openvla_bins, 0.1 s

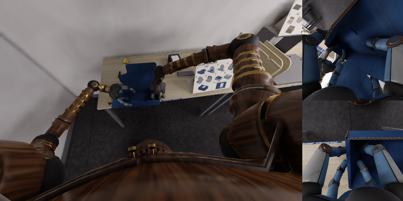R 53 -47 906, 0 50 87, -77 -56 31, 47, tips 0 -32 179, 33 -1 180, -2 34 180, -32 0 179. L -182 -48 880, 81 20 55, -58 43 69, 105, tips 0 66 176, 92 2 179, 0 -59 179, -93 1 178. Base. Camera 810, 0 -49 -87

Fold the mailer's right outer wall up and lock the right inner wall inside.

128 128 128 128 128 128 56 128 128 128 128 128 128 128 127 128 128 128 128 128 128 128 128 128 128 157 128 110 130 141 127 127 128 128 128 128 128 128 128 128 128
